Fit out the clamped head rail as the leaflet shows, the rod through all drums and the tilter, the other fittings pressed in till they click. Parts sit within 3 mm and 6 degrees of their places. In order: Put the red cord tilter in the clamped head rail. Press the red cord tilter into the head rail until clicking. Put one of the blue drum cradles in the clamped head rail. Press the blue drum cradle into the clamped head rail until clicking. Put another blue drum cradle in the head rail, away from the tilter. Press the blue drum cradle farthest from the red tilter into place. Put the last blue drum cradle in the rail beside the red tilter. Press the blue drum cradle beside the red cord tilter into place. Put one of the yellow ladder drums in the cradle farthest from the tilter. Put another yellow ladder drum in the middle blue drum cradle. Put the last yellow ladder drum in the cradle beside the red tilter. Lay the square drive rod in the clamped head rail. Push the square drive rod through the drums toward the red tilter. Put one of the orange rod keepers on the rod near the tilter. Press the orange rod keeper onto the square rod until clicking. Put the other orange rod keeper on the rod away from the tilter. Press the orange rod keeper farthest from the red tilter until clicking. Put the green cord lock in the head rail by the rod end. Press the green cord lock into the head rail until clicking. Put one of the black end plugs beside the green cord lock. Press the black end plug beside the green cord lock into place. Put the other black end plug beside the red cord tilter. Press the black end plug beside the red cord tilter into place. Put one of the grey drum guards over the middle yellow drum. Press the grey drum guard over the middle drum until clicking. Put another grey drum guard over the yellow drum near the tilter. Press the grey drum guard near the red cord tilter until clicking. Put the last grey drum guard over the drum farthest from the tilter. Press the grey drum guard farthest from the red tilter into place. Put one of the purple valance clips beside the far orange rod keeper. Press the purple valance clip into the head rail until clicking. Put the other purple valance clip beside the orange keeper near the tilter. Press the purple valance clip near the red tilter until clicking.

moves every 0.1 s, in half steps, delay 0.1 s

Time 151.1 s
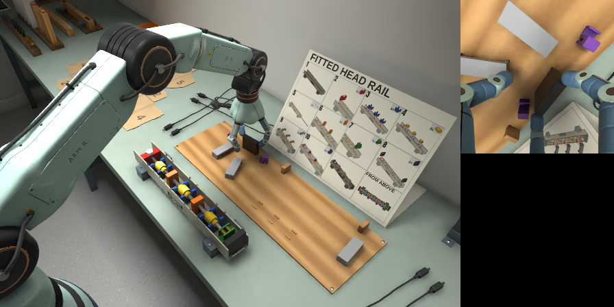C542 R508675457500600501568500573065t500460647i535520647m465520647e460576394

Rt500505499i494496499m506497499
Rt500509498i488493497m512494497
Rt500514496i482490494m518490494
Rt500510497i484492495m516492495
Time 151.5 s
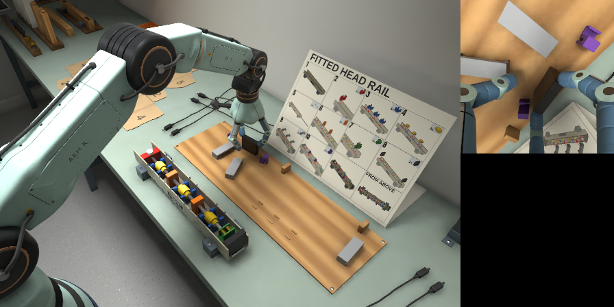C542 R508675457500600501568500573055t500467645i533516646m467517646e460576394

Rt500494502i499504501m501503501
R500496500i500505501
R499488498i500506501m501505501
R499476498i498504500m503504500
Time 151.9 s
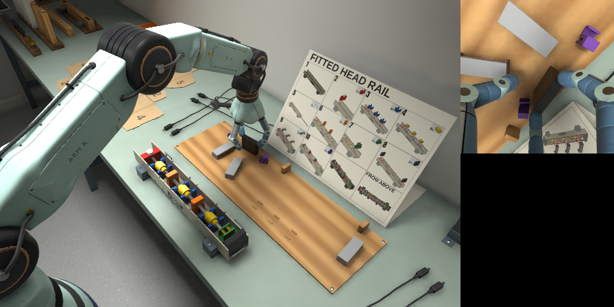C542 R508674457500600501568500573058t500465646i534517647m467518647e460576394

R500470500i497503500
R501466502i496502500
R500472500m503500499
Ri495499499
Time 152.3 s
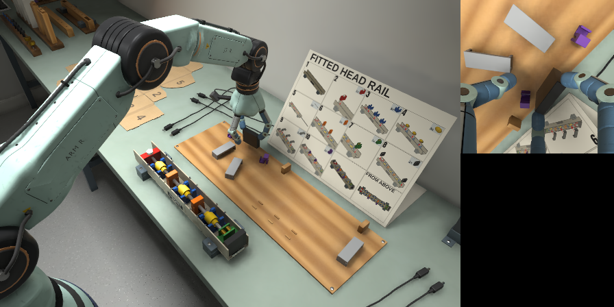C542 R508668457500600501568499573061t500464647i534521647m467521647e459573393

R500498500m504499499
Ri495498499m504498499
Ri495498499m505498499
Ri495497499m505497499
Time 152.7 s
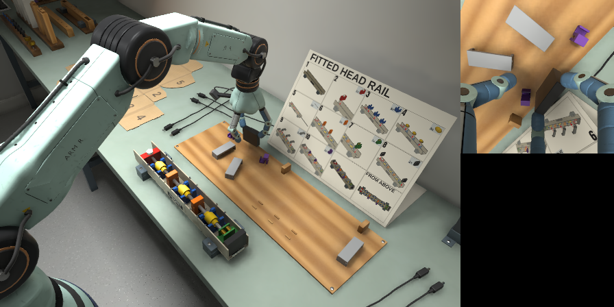C542 R508667457500600501568500573061t500464647i533521647m467520647e458572393

Ri494497499
R497488500500496500500m506498499
R492464499500490500500m506498499
R468452496499478498500m507498499
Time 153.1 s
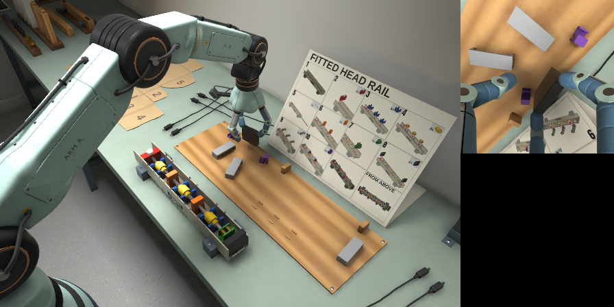C542 R507663457500600501566500575059t500464647i533519647m467519647e457570392

R438454491499464498500i494498499
R416466489497454500500i493498498
R405482488497446500500
R403494487497440500500m507499498
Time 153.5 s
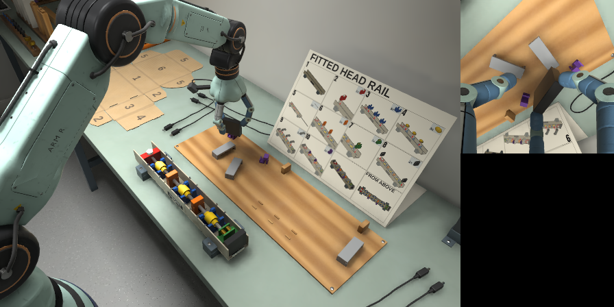C542 R490656454501600500537500593058t500464647i533518647m467518647e447556388

R406498487497440500500m508499498
R409500487496440501500i493499498
R410500489497440503500
R409500490497440503500i492499499m508499499
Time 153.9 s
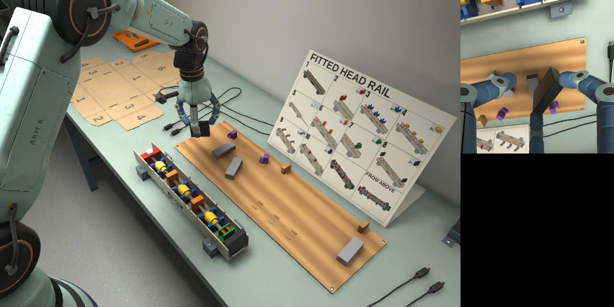C542 R472656452502600498497502600058t500464647i533518646m467518646e440550386

R405500488496440501500m509500499
R400502486496442501500i491499499
R398502486497446503500
R409504487497458503500i491499498m509499498
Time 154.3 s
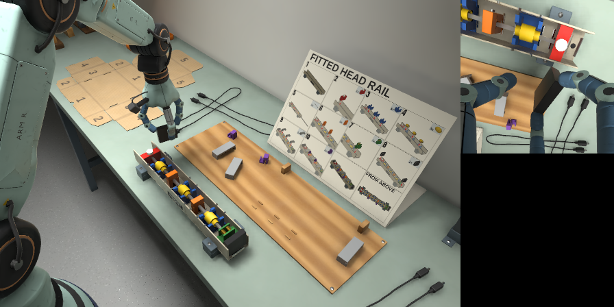C542 R448656448503600497449504586059t500464647i533518647m467519647e428542382

R431510492498472501500
R456512494498484501500i490500498
R483506498
R497500500501498502500m510499498
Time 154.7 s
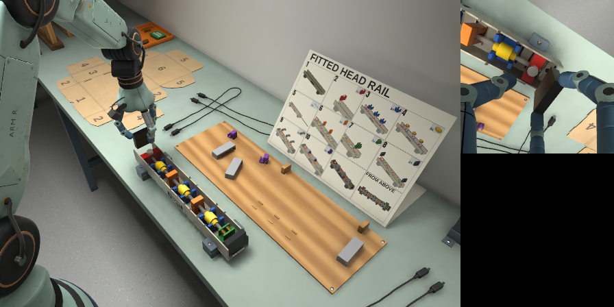C542 R438658447503600496437505578058t500464647i533518647m467519647e425541382

Rm510498498
Ri490499498
hold
R500504500500502500500m511498497
R498508501503504500500i489499498
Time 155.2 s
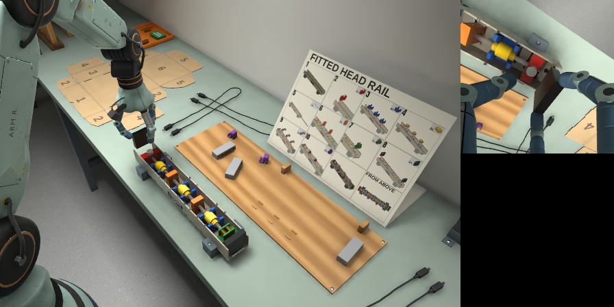C542 R438658447502600497437504577059t500464647i532518647m467519647e425541382

R497514500504504502500
R499522498
R500528500m511498498
R501530502
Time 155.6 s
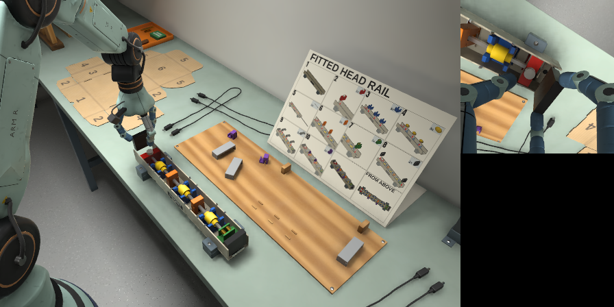C542 R437661447502600499438502579058t500464647i533519647m468518646e425542382

R500532500i488499498m512498498
R500530500
R500526500
R500520500i488498497
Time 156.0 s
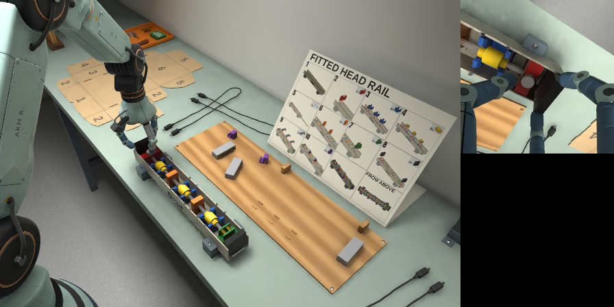C542 R437669447502600499438502579059t500464647i532519647m467518647e426545387

R502512499
R502504496
R502502496i488498497m513498497
hold
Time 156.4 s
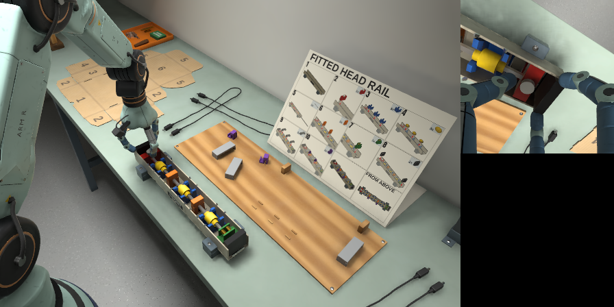C542 R437670447501600499438502579058t500464647i532519647m467518647e426546387

Ri487497497
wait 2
Rt500489500i498504499m503504498
Ri499505499m501505498
Rt500491500i501505499m500506499
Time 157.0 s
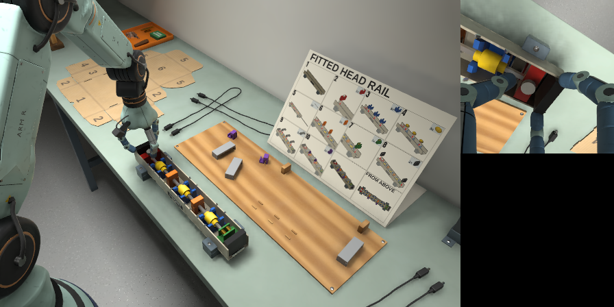C542 R438670447501600499439502579060t500461647i533519646m467519647e426546387

Ri502504500m499504500
Ri503502500m497503500
Ri504502500m497502500
Ri505500501m495500501
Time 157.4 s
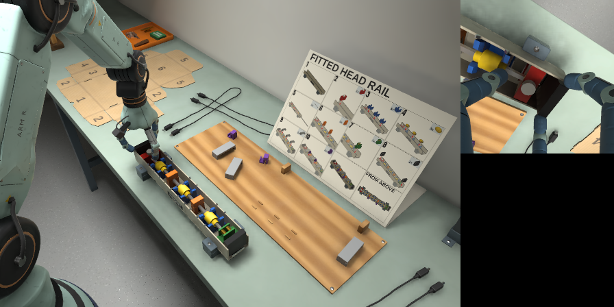C542 R438671446502600499438502579073t500453647i535525646m465525646e426546387

Ri505499501m495499501
Rm496498501
hold
R501490502500506500500
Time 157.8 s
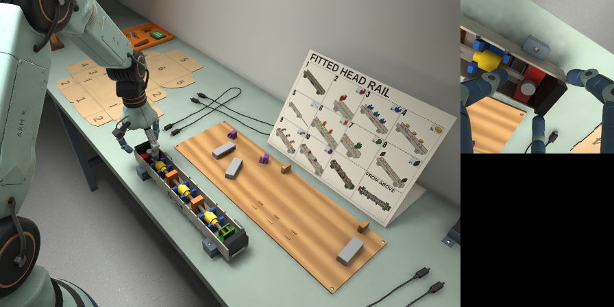C542 R438671446502600499438502579078t500453647i540524647m460525647e426546387

R504472502500518500500m499500500
R505470503500540500500
R508484509500564500500
R507496512500578500500
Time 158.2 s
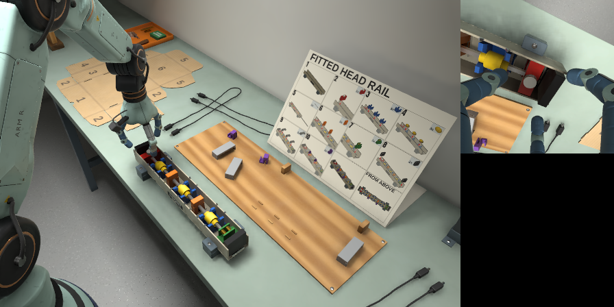C542 R438666447501600499452502587079t500453647i541524647m459524647e426544385

R506502513501582502500
R504500515503582500500
R506500516500582500500
R507500521500582500500
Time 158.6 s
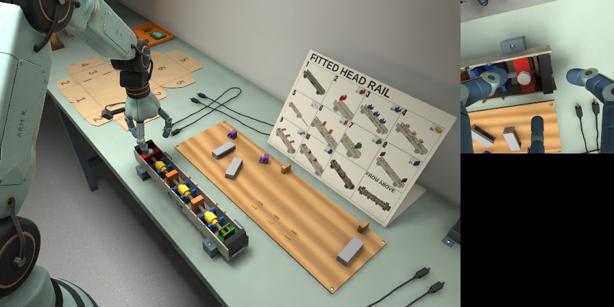C542 R440666450500600499511501599079t500453647i541524647m459524647e427546387

R509500524500584500500
R513502525500574500500
R520508527500556500500
R519512523500538500500
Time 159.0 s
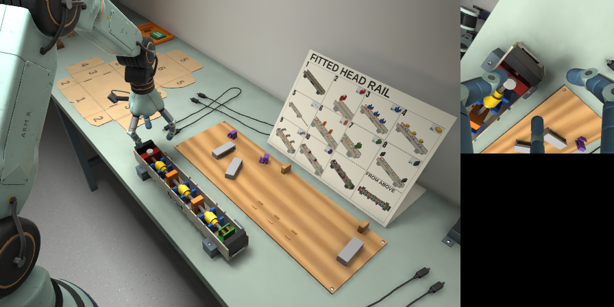C542 R442666455499600498566502575079t500453647i541524647m459524647e428549390

R510514510
R501516502
R499518498
R500524500
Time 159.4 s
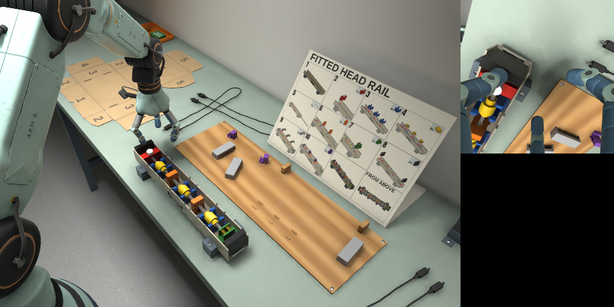C542 R444668458498600498577502563079t500453646i541524647m459524647e430552393

R500530500502500499500
R500534500t500499501
R500536500
R500538500t500499502
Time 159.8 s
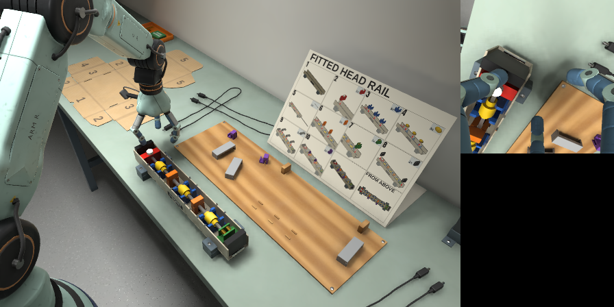C542 R444669458496600497577505563079t500453645i541524647m459524647e430553394

Rt500499503
hold
Rt500498504
hold
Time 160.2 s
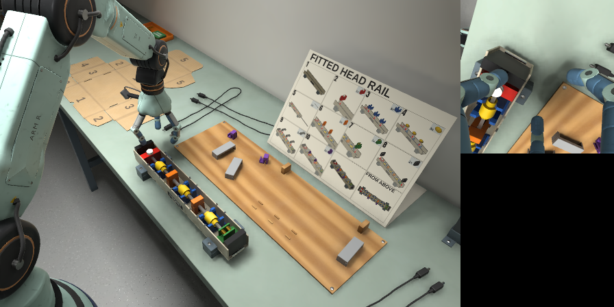C542 R444670458494600496577507563079t500453645i541524647m459524647e431554394

R500524500t500489504i507503500m494503500
R500502500t500488503
R507486496507504489500t500486502m495503500
R518476490506508492500t500488500
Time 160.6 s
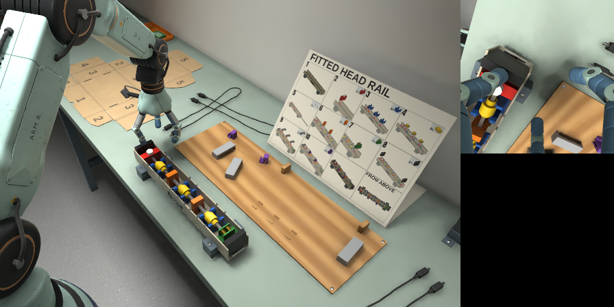C542 R444669458495600496577506563087t500450648i545526647m455526647e431553393

R546472480504520499500t500500499
R581484472504540505500t500505498i500501500
R600494467503554510500
R598498465502560512500
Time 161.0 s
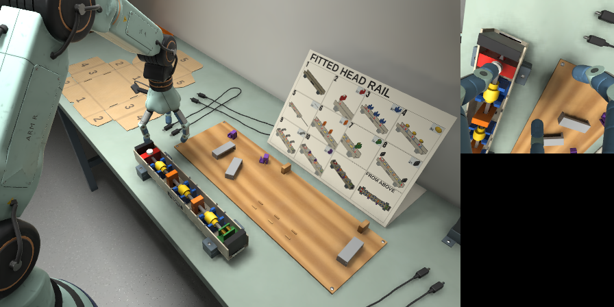C542 R455664454495600500587505549095t500442648i547527647m453527647e434550389

R598500465500564513500
R597502467499566514500
R594512466497562515500
R594524466496558514500
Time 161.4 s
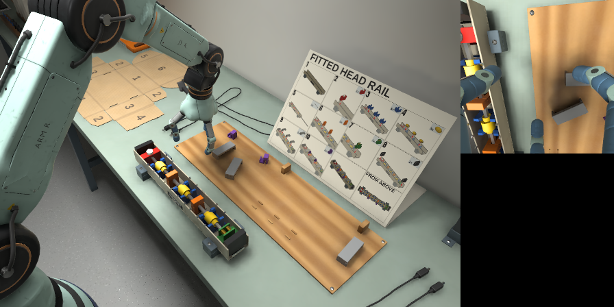C542 R476664447485599505599515503093t500445647i547527647m453527647e446552384

R574540473495546512500
R544552484496534508500
R521546493498520504500
R507522496
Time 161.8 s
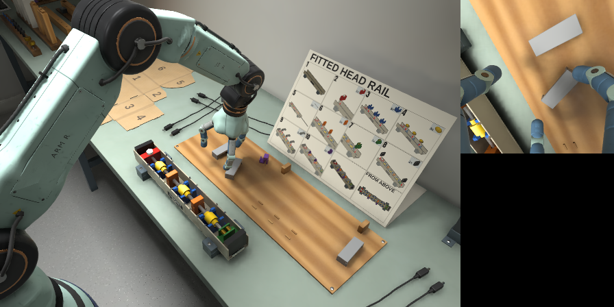C542 R493674441478597508591524465093t500445647i547527647m453527647e459562385

hold
R497500500500500500500
hold
R498508501
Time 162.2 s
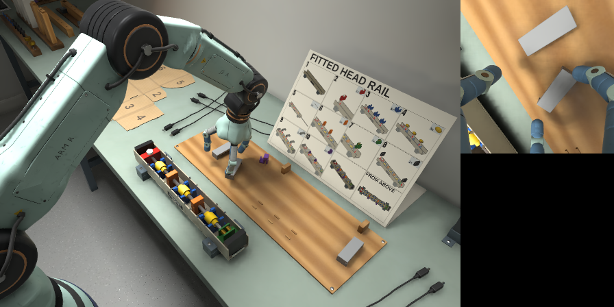C542 R493675441477597509590524463093t500445647i547527647m453527647e459562385

R498518501
R500526503
R500528503
R500524500
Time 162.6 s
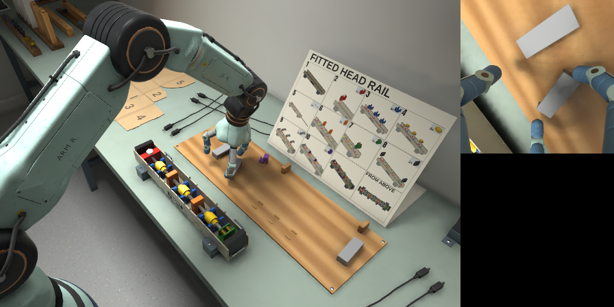C542 R493679442477597509590524463093t500445647i547527647m453527647e460565386

R500514500
R500508500
hold
hold
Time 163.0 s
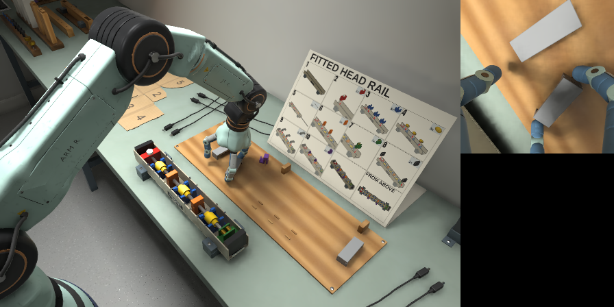C542 R493682442477597509590524463093t500445647i547527647m453527647e461567387

hold
Rt500509500i496498500m504498500
hold
Rt500503500i496498500m504497500
Rt500503500i496497500m504497500
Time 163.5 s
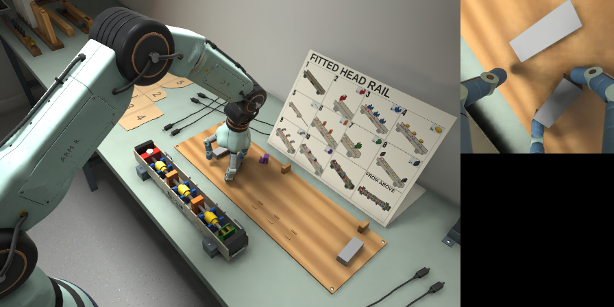C542 R493682442477597509590524463083t500452647i544526647m456525647e461567387

Ri496497500m504497500
Ri498498500m503499500
Rt500506499i492496499m508496499
Rt500510498i486493497m514493497
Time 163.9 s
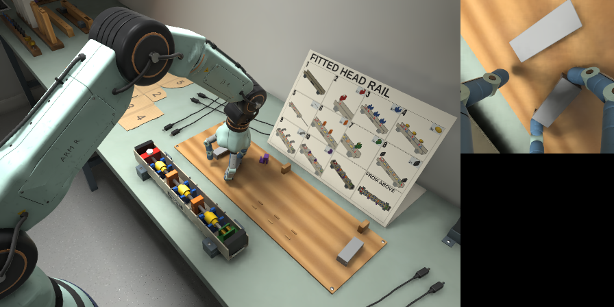C542 R493682442477597509590524463078t500455647i542523647m458523647e461567387

R500498500t500512498i483491497m517491497
R500496500t500496501i498501500m502501500
R500488500m502504501
R500476500
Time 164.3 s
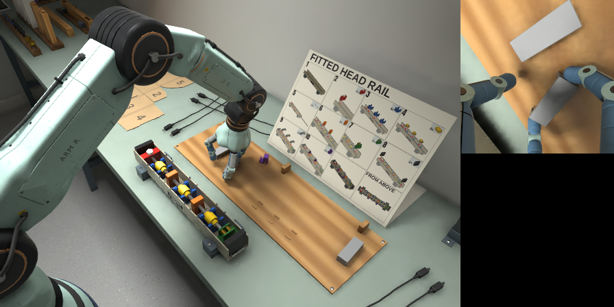C542 R493681442477597509590524463075t500458646i542521647m458521647e460566386

R500468500i496503500m503503500
R499466498i495502500m504502500
R500474500t500499500
R500488500i495500500m505500500
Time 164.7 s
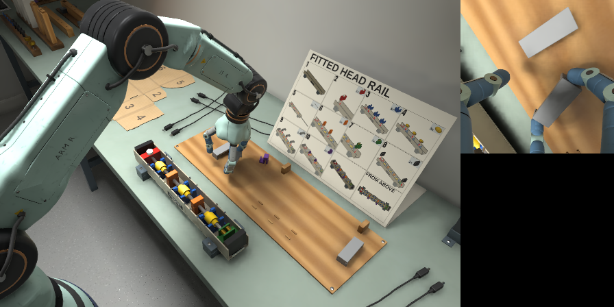C542 R493675442478597509590524463079t500455647i542524647m458525647e459563385

Ri494500500m506499499
Ri494499500
Rm507498499
Ri493498499
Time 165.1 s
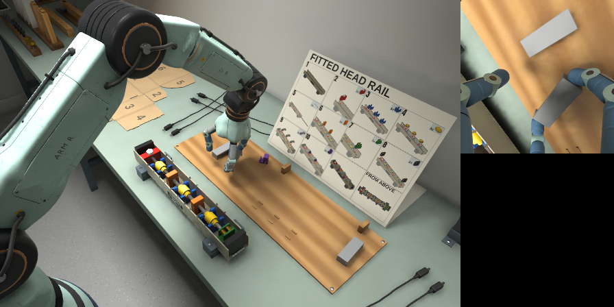C542 R493674441477597509590524463079t500454647i542525647m459525647e459562385

R499488498500502500500m507498499
R493466495500506500500i492497499m507497499
R479450481502514499500i492497499m508497499
R457450463500524497500
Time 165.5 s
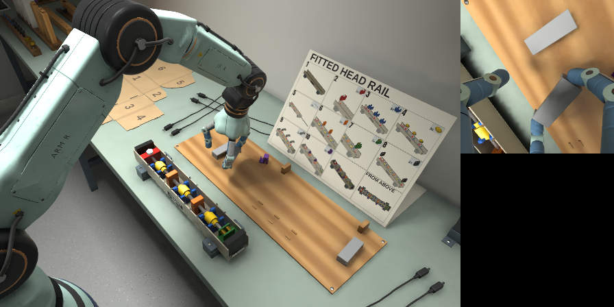C542 R492669441478597510589524460078t500454647i541524647m459523647e457560383

R437462446499532498500i491497499
R424480436500538500500m509498499
R420494431500540500500
R420500431500538500500i491498499m510498499
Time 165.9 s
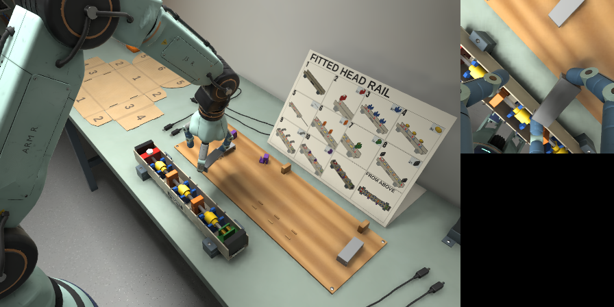C542 R477663428483597516576523439078t500454647i541523647m459523646e447544373

R429506439500530500500i490498499
R446512454501520502500m510498499
R470510473500510503500m511498499
R488504489i489498498
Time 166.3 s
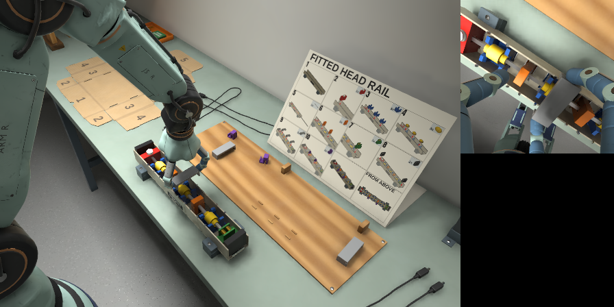C542 R464664417486597520562524425077t500454647i541523647m459523646e438535364

hold
Rm511498499
Ri488498499m512498499
R501504502499500498500
R501508502497500497500
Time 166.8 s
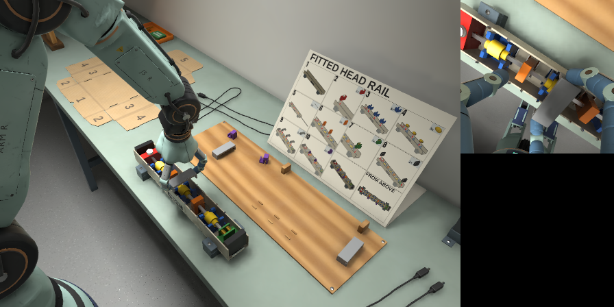C542 R463664416486597519562524425077t500454647i541523646m459523647e437535364

R503518500497500497500m513498499
R502530499i487498499
R500532500
R500524500i486498498m514498498
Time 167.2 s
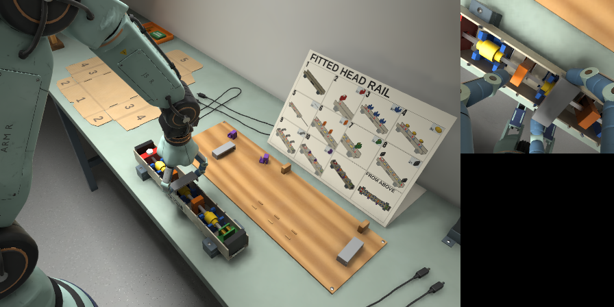C542 R464668416487598518562522425077t500454647i541523647m459523647e439536366

R500512500
R500506500i487498498
Rm515499498
Rm516499498
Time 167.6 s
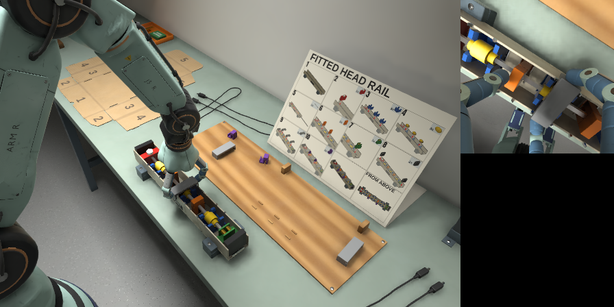C542 R464672416487598518562522425077t500454647i540523647m459522647e440538368

hold
Rt500488500i497505500m505506500
Ri499506500m503507500
Ri501506500m502508500
Ri502505500m501507500
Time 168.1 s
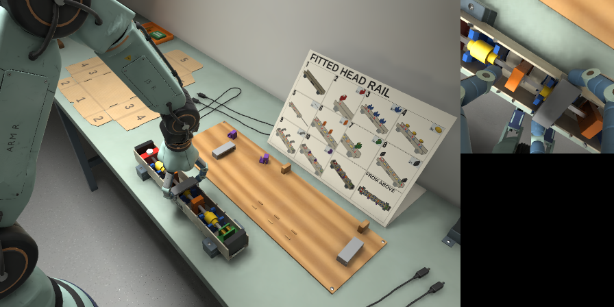C542 R463672416487598518562521424089t500443647i542527647m458527647e440538368

Ri503504500m499505500
Ri504503500m498504500
Ri506500500m498503500
Ri505498500m498503500
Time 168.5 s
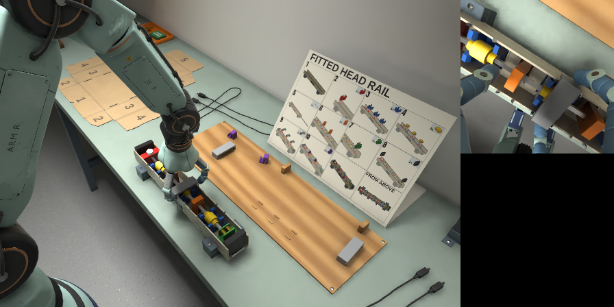C542 R464672416487598518562522425095t500443647i545531647m456531647e441538368

Ri504498500m495498500
Rm495496500
R500488500
R500468500
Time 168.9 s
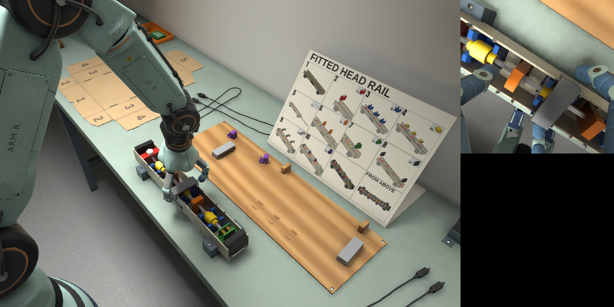C542 R464672416487598518562522425098t500443647i549529647m452530647e441538368

R506460492496500495500
R516466479487500490500
R528482464477500485500
R539498450469500479500
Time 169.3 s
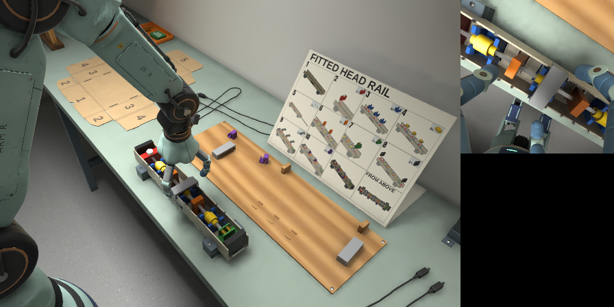C542 R466664412492599511563514423099t500443647i550529647m451529647e437534364

R543508449472500479500
R539514453480500485500
R528516464488500492500
R513516484
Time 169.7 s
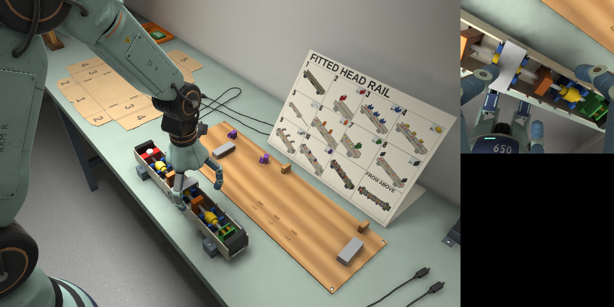C542 R475666401505600494563492423099t500443647i550529647m451529647e437535364

R503516497
R500518500
R500524500
R500530500
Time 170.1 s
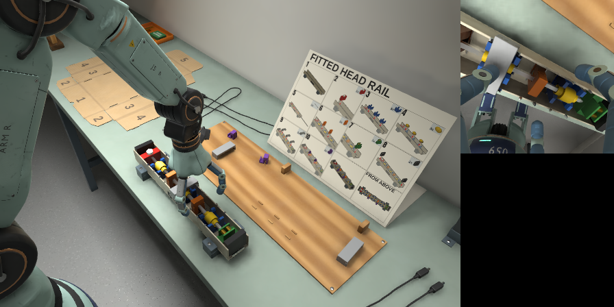C542 R476668400505600495563493423098t500443646i550529647m451529647e439536365

R502534499
R502538499
R502538499489502493500t500498502
Rt500497503
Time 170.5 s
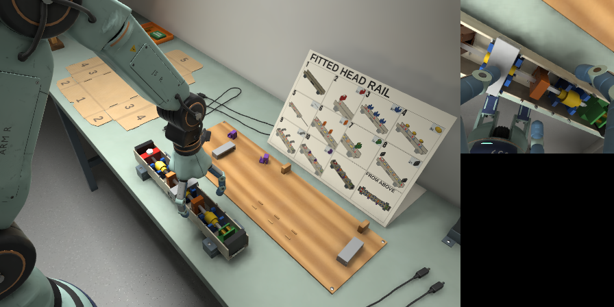C542 R475669400502600499562497422097t500445645i550529647m451529647e440536365

hold
Rt500498504
hold
R499524508t500506502i496498500m503498500
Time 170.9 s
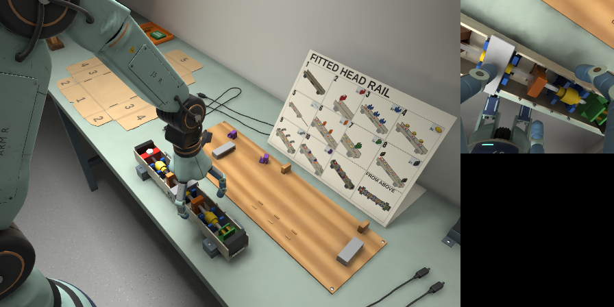C542 R476669399503600499561497421101t500439646i550529647m451529647e440536364

R498502510t500515501i486492499m514492499
R500484516t500525498i474485496m526485496
R505472522489498493500t500528495i470482492m531482492
R509472545497502497500t500492500i510506501m490506501
